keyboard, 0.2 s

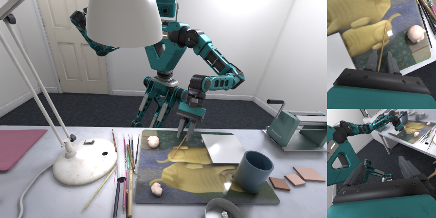R -262 90 829, 86 42 -29, -42 26 -87, 94. L 107 360 438, -21 90 -39, -88 0 47, 26. Camera 394, 4 49 87, 100 -8 0

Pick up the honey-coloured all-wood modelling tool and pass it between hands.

L> f11
